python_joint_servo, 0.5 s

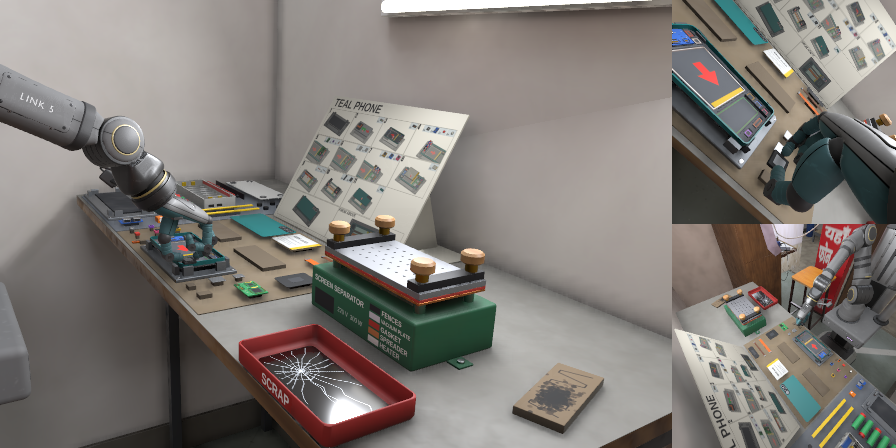R joints -56 -35 -68 136 -49 28 21, 404 -86 39, 0 0 -100, 100 -1 0, 7, tips 14 25 90, 15 52 91, 5 37 58. Torso joints 398. Base. Camera 98 -946 353, 53 80 -26, 84 -54 4
arm.servo_j([-0.982, -0.604, -1.182, 2.373, -0.859, 0.491, 0.360])
arm.gripper.move(0.007)
arm.move_thumb(0.014, 0.025, 0.090)
arm.move_index(0.015, 0.052, 0.091)
arm.move_middle(0.005, 0.037, 0.058)
torso.move(0.398)
base.move(0.000, 0.000, 0.000)

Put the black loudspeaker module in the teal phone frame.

arm.servo_j([-1.077, -0.375, -0.910, 2.352, -0.756, 0.528, 0.689])
arm.gripper.move(0.006)
arm.move_middle(0.005, 0.036, 0.059)
torso.move(0.397)
